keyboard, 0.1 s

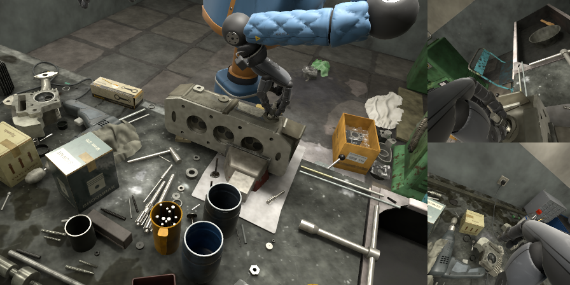R -237 280 801, 0 100 0, -87 0 -49, 96, tips 17 -13 122, 29 106 124, 6 107 125, -18 107 121. L 195 466 653, 5 99 -9, -100 5 -1, 1, tips 14 -38 121, 25 -63 126, 6 -46 120, -14 -43 56. Camera 647, 6 68 73, 100 -9 0

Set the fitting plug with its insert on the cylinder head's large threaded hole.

L> d1 r1 q3 z7 thumb 0 2 0 index 0 -2 0
